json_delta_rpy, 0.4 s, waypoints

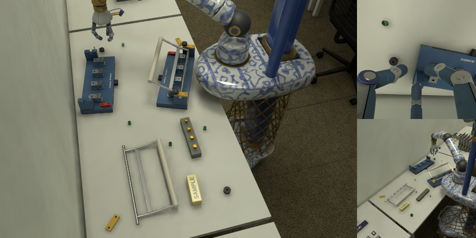R 589 -303 144, 1 0 -100, 47 88 1, 33, tips 0 -25 146, 21 12 147, -21 12 146. Base. Camera 575 1054 1158, -15 -60 -78, -97 25 0

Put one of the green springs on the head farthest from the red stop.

{"arm": {"position": {"x": -74.7, "y": -89.2, "z": -89.2}, "rotation": {"roll": 0.0, "pitch": 0.4, "yaw": -26.5}, "grip": 0.24, "thumb": {"thumb_x": 0.0, "thumb_y": -0.2, "thumb_z": 0.2}, "index": {"index_x": 0.7, "index_y": 0.3, "index_z": 0.4}, "middle": {"middle_x": -0.8, "middle_y": 0.3, "middle_z": 0.4}}, "base": {"forward": 0.1, "left": 0.1, "turn_left": 0.0}}
